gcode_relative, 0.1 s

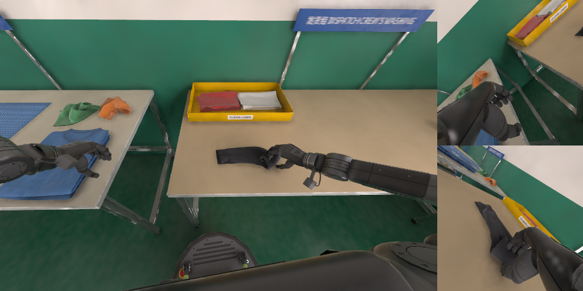R 402 -304 24, 29 19 -94, 78 52 34, 35, tips 15 22 125, 21 72 125, 4 72 125, -12 73 122, -27 75 110. L 402 342 133, 0 0 -100, -98 21 0, 50, tips 15 -14 124, 21 -79 125, 4 -79 125, -13 -80 122, -27 -82 110. Base. Head -8 48. Camera 95 -11 559, 62 -9 -78, -14 -99 1

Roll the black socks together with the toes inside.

T1 G91 G1 X-0.1 Y0.0 Z0.4 A0.3 B0.2 C0.0 S24.9
T1 M100 (thumb) -0.1 3.6 0.0
T1 M100 (index) 0.0 -2.0 0.0
T1 M100 (middle) 0.0 -2.5 0.0
T1 M100 (ring) 0.0 -3.0 0.0
T1 M100 (little) 0.0 -2.1 0.0
T2 G91 G1 X0.0 Y0.0 Z0.0 A0.0 B0.0 C0.0 S50.1
